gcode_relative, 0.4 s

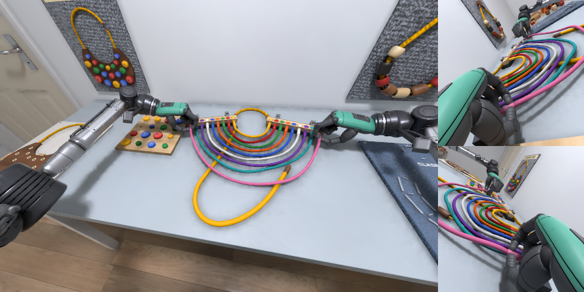R 637 -208 29, 6 57 -82, 26 78 56, 0, tips 17 37 106, 19 54 109, 6 45 63, -10 43 56, -22 42 51. L 639 204 30, 3 -46 -89, -25 86 -45, 0, tips 18 -38 105, 19 -55 108, 7 -45 63, -10 -43 56, -22 -42 51. Base. Head 10 27. Camera 218 16 378, 70 16 -69, 17 -98 -5

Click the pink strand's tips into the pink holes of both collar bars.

T1 G91 G1 X1.2 Y-0.7 Z-1.7 A0.0 B0.0 C0.0 S0.4
T2 G91 G1 X1.9 Y0.8 Z-2.1 A-0.1 B0.1 C0.4 S0.0
